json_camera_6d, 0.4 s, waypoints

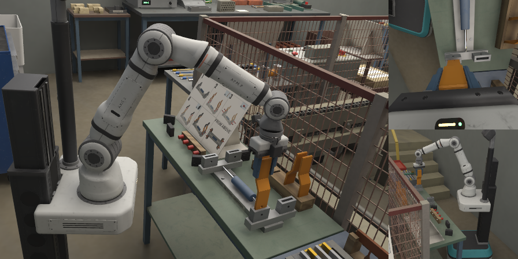R 214 132 1129, -8 90 44, 89 -14 44, 45. Base. Camera 1657, 9 -88 -46
{"arm": {"position": [0.214, 0.132, 1.129], "rotation": [-0.453, -0.422, 0.785, 0.888, -0.136, 0.439], "gripper": 0.045}, "base": [0.000, 0.000, 0.000]}

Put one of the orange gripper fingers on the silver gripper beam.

{"arm": {"position": [0.213, 0.140, 1.134], "rotation": [-0.453, -0.422, 0.786, 0.888, -0.138, 0.438], "gripper": 0.035}, "base": [0.000, 0.000, 0.000]}
